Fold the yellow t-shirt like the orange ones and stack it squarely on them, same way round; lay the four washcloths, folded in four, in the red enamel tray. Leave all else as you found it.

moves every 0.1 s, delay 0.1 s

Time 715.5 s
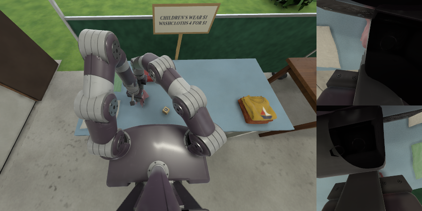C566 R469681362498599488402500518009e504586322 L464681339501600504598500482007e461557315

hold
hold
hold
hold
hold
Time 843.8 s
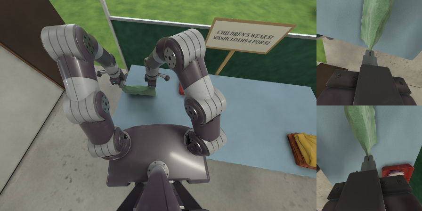C566 R492663353498600506505495600002e518555310 L437662356500600505495505400002e445552311

R502487480499497499500e502494492 L499487474498498500500e500483484
R502488479498498499500 L499488473498498500500
R502489478498498500500 L500489473498497500500
R501490477498498500500 L500489473498497500500
R501491477499498499500 L501490473498498500500
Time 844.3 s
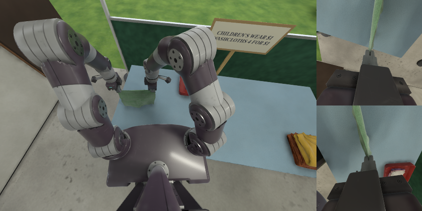C566 R493657342499600503501497600002e520549302 L436656342500600503500503400002e445544301

R501492476499497499500 L502492473498498500500
R501494475498497499500 L502494473498498500500
R501495477498498499500 L502495475498498500500
R501497485 L502497484
L501499494499499500500
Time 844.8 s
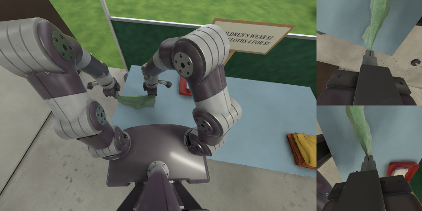C566 R493653331501600501497499600002e522544294 L437652329500600501503501400002e446539290

hold
hold
hold
hold
hold
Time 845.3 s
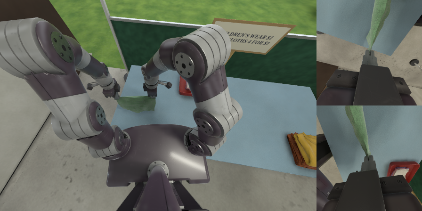C566 R493653330501600501497499600002e522544293 L437652329500600500503500400002e446538289

hold
hold
hold
hold
hold
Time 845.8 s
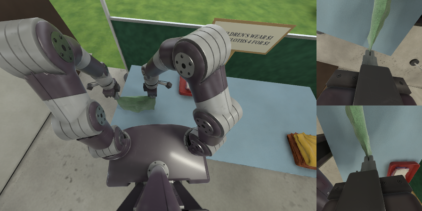C566 R493653330501600501497499600002e522544293 L437652329500600500503500400002e446538289

hold
hold
hold
hold
hold
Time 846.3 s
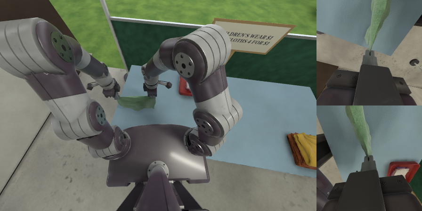C566 R493653330501600501497499600002e522544293 L437652329500600500503500400002e446538289

hold
hold
hold
hold
hold
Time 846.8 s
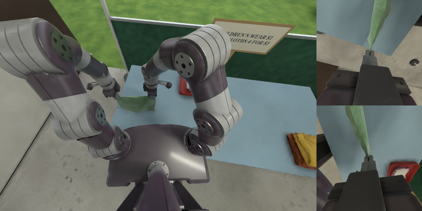C566 R493653330501600501497499600002e522544293 L437652329500600500503500400002e446538289

R500499512501499501500 L500499512502500500500
R499498525503499502500 L499498525503500501500
R499498531504500502500 L499498531504500501500
R500498531504500502500 L500499531505500501500
R500498530504500502500 L500499530505500501500
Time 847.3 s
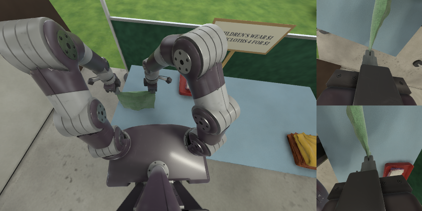C566 R493652340498600504496496600002e522545297 L437651338499600504503504400002e446540293

R500499529505500502500 L500499529505499500500
R499499529505500502500 L499499529505500500500
R499499529504500502500 L499500529505500501500
R499500529504500502500 L499500529505500501500
R499500530504500502500 L500500530504500501500
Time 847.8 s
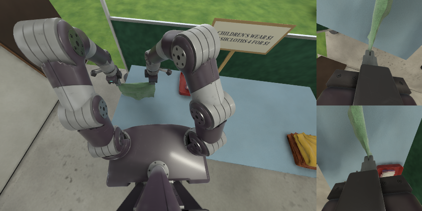C566 R492652356494599511496489599002e523549304 L436651355498599512503512401002e446543300

R499500531505500502500 L500500531504500500500
R499501532505500502500 L499501532505500500500
R499502532504500501500 L499502532505500501500
R500502530504500501500 L499502531505499501500
R500502526505500502500 L500503526504499500500
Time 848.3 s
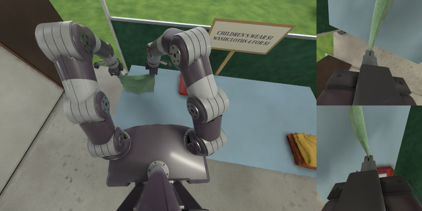C566 R492652373492598517497482598002e522555312 L436652372497598519503519402002e446549309

R499502521504500502500 L500503520504500500500
R499504514503500501500 L500504514
R500506508 L500506509502500500500
R500509505 L500509505502500500500
R500510503501500500500 L500510502
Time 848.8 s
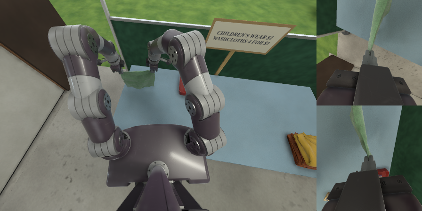C566 R491655382490597522497478597002e522560317 L435654381497597523503523403002e445554314

R501510499 L500510499
R501509495 L501509495
R501508490 L501507489
R501508485 L501506485
R501509482 L501508482
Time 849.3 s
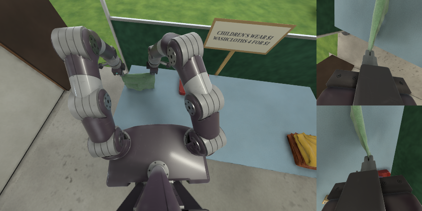C566 R492660380490597522497477597002e521562318 L436659379497597524503524403002e445556315

R501510482499500500500 L501511481499500500500
R501514481 L500514481
R501516480499500500500 L500517480498500500500
R501519478498500500500 L501519478
R501520478498500500500 L501520478498500500500
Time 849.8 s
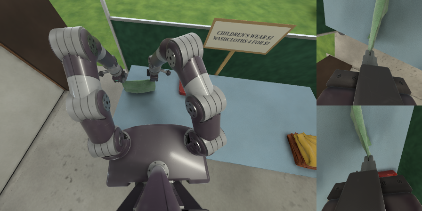C566 R492667370490597521497479598002e520561316 L436667369497597522503522403002e445555314

R501521478498500500500 L501520478
R501520479 L501520478498500500500
R501521479498499499500 L501520479498500500500
R501521479498499499500 L501521479498500500500
R501522479498500499500 L500522479498500500500
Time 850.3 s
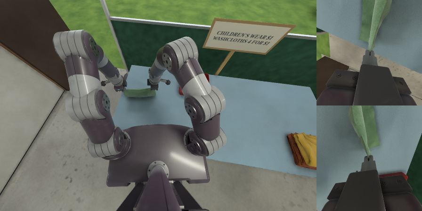C566 R492678360491598517497482598002e517564316 L436678358497598519503519402002e444558316

R501522479498500500500 L500522479498500500500
R501522479498500500500 L501522479
R501522479498500499500e496506500 L501521479498500500500e496512511
R501521479498500499500 L501521479497500500500
R501521480497500499500 L501521479497499500500
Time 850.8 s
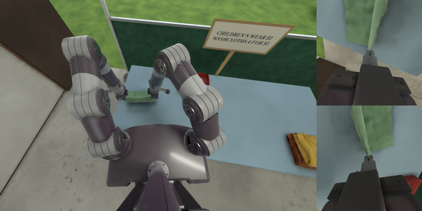C566 R493691349492599514497486599002e513570316 L437690347497599515503515401002e442565321

R501522480497500499500 L501521479497499500500
R501521479497500499500 L500520480497500500500
R501519481497500499500 L500519481497500499500
R501518481497500498500 L501517482497500499500
R501516482497500498500 L501516482497500500500
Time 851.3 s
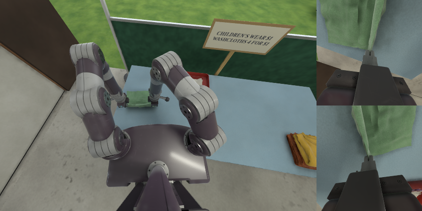C566 R493702339495600508497492600002e509577317 L437701337498600509504509400002e440574325

R501515483498499498500 L501514483497500500500
R501513486498500498500 L501513485497500499500
R500511489497500498500 L501512488497500499500
R500511492 L500511492497500500500
R501511495498500499500 L500510495497500500500
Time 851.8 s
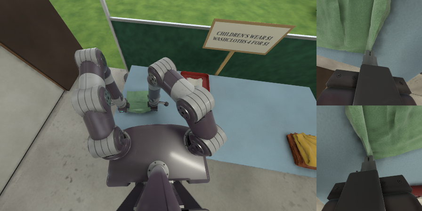C566 R493709331498600503496497600002e505583316 L437708329499600504503504400002e438581328

R501509497498500499500 L501508498497500500500
R500507498498500499500 L501507498
R500505499 L500504499
R501502499 L500502499
hold
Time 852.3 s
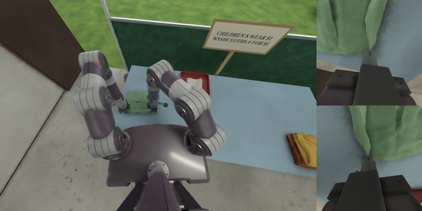C566 R493712331500600501496499600002e504587318 L437712328499600500503500400002e438585329

hold
hold
R501503495 L500502496
R501505493 L500503493499500499500
R501507493 L500505494
R500507497 L501505497
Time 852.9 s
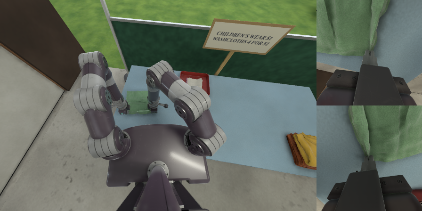C566 R494713329500600501496499600002e503587317 L437713327500600500503500400002e437586330

R500506498 L501505498
R501504498500500499510 L500504498500500501510
R501505497500500499507 L500503497500500501507
R501505495500500500508 L500503496500500500513
R501505493 L500503495
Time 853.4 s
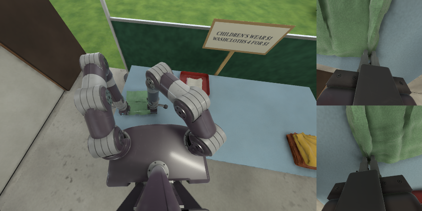C566 R493715328500600501496499600009e502589317 L437714326499600500503500400010e437588330

R502505492500500500512 L501503494500500500509
R502505492 L501503492
R502505492499500500509 L501503492500500500508
R502505492 L500503492
R501505492500500500508 L500503492499500500508
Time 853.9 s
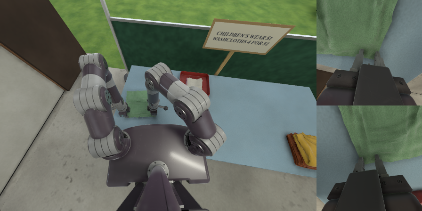C566 R493714325500600500497500600034e501589316 L437714323500600500503501400034e436588330

R501505493 L501503493
R501505494 L501502495
R501503496 L501500496
R501500498 L500498498
R501496499 L500494499
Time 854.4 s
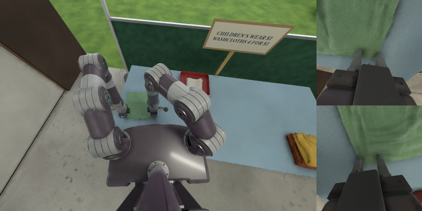C566 R494714323500600500497500600041e501588314 L438714321500600500503500400042e436588329

R501492501 L500491501
R500489511 L500489510
R499488523 L500488522
R499489533 L500489533
R499491539 L500492539
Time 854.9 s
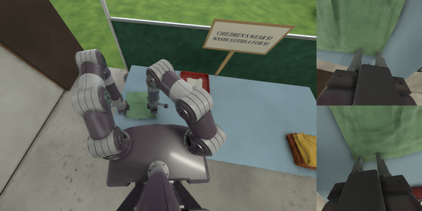C566 R494709329500600501497499600042e503585316 L437709327500600500503500400042e437582328

R500495538e507502518 L499496540e503498501
R500500535 L499500537
R499505532 L499504535
R499506529 L499506532
R500504518 L500505519
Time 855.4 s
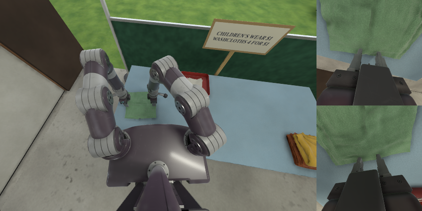C566 R493709348500600500497500600042e508587324 L437708347500600499503499400042e440583330

L500502506
hold
hold
R500504497 L503504498
R500507495 L505507498
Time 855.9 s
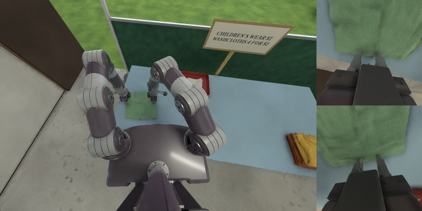C566 R493710352500600501497499600042e509590326 L436709351500600499503499400042e441585331

R500508495500501500500 L504508498501501500500
R500508496 L503508498
R500509497 L502508498500501500500
R500508498 L501508499
R500507499 L500507499
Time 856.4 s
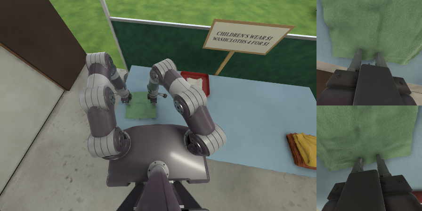C566 R493714350500600500498500600042e508593326 L438714350500600500502500400042e442589332

R500507500 L500506499
L500506499
R501507499
hold
L500506499
R500507499501501500495 L500506499500500500495
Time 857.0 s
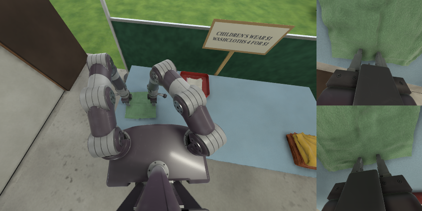C565 R492715350500600500497500600042e507594327 L438715351499600500502500400042e441590334

hold
hold
hold
R500507500501500500496 L500506499500500499496
hold
